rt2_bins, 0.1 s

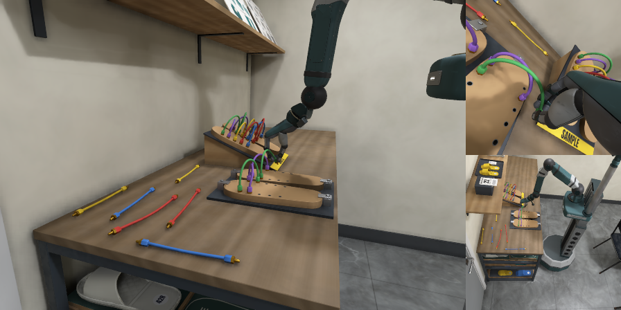R 543 -46 67, 0 -9 -100, 100 0 0, 3, tips 16 38 124, 24 56 125, 6 56 126. Base. Camera 219 822 307, 48 -84 -25, -87 -50 1

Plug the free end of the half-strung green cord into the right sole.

0 129 130 132 135 122 118 255 128 128 128 128 128 128 128 128 128 128 128 128
